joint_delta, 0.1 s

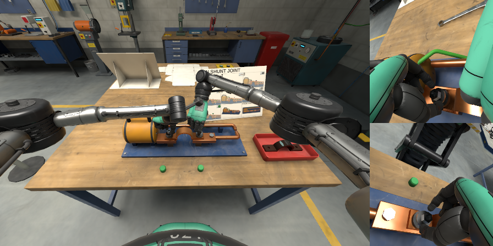R joints 83 13 -87 51 113 -106 -123, 479 -67 106, -1 0 -100, -96 27 1, 14, tips 15 26 124, 15 67 126, 6 43 74, -10 40 66, -21 39 60. L joints 82 29 -93 106 45 -101 113, 478 72 105, 1 0 -100, -80 -60 -1, 13, tips 15 -27 124, 15 -67 125, 7 -43 74, -10 -40 66, -21 -39 59. Torso joints 333. Base. Head 0 42. Camera 103 0 521, 71 0 -70, 0 -100 0

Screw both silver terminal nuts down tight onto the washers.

R501499499499498500502498t500503500i500496500m500500500l500500500 L500499500499501500498499t500498500i500502500m500500500r500500499l500500500
